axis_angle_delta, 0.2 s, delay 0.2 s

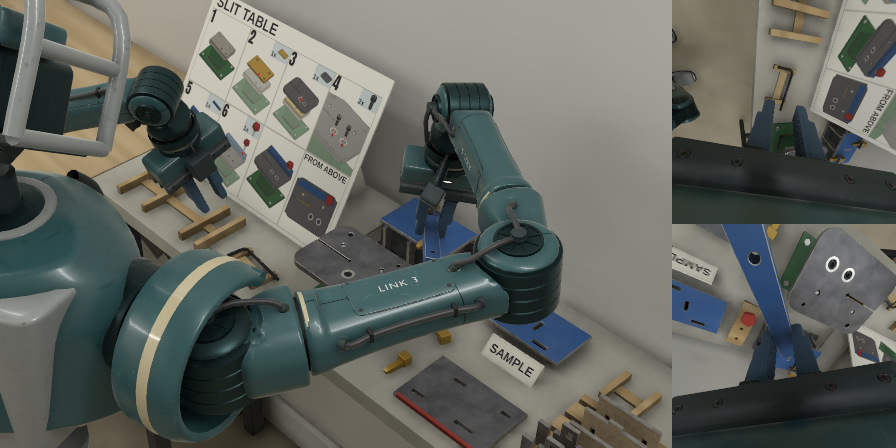R 531 -225 175, 5 17 -98, -44 89 13, 19. L 451 90 153, 31 -10 -94, 89 -31 33, 22. Base. Camera -498 -694 1070, 67 40 -62, 52 -86 0

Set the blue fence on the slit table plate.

right position: 0.7 10.2 -2.9; rotation: 0.15 -0.30 0.94 42.0; gripper: 0.0
base: 0.0 0.0 0.0
